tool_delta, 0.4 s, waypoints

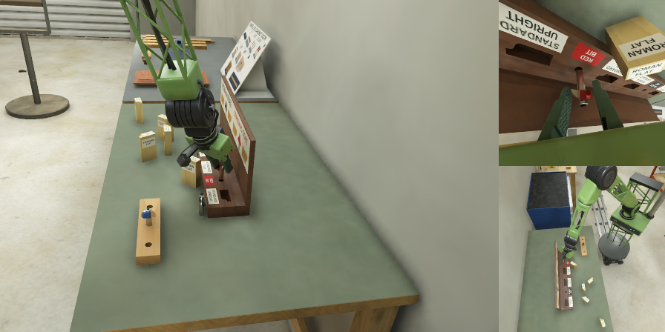R -34 531 915, 30 85 42, -82 1 57, 36. Camera 601, 4 49 87, 100 -7 0

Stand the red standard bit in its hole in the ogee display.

R503501504500499500491
